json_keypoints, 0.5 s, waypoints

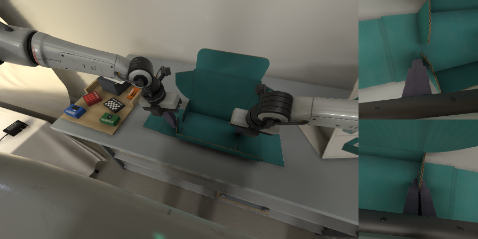R 502 -122 22, 38 0 -93, -3 -100 -1, 2. L 446 136 40, 15 -28 -95, -4 -96 27, 0. Base. Head 17 52. Camera 139 23 488, 59 18 -79, 29 -96 0
{"right": {"points": [457.3, -121.5, 133.3, 502.7, -110.6, 22.2, 502.0, -132.9, 22.0]}, "left": {"points": [428.2, 169.4, 154.3, 445.7, 126.7, 43.1, 446.6, 145.9, 37.7]}, "base": [0.0, 0.0, 0.000], "head": [0.298, 0.908]}

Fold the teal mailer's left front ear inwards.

{"right": {"points": [458.0, -124.1, 117.6, 500.8, -114.8, 5.4, 500.3, -134.9, 5.4]}, "left": {"points": [448.0, 81.8, 153.0, 440.3, 62.1, 34.5, 440.8, 82.0, 32.8]}, "head": [0.296, 0.907]}
